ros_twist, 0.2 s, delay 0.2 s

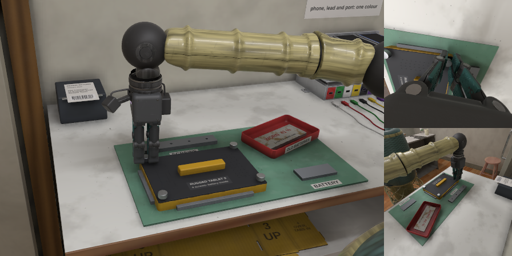R 701 110 49, 0 0 -100, 99 -13 0, 13. Camera -31 285 513, 82 -31 -47, -33 -94 5

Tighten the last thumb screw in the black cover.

twist: {linear: {x: 0.000, y: 0.003, z: 0.000}, angular: {x: -0.01, y: -0.02, z: -1.90}}
gripper: {position: 0.007}
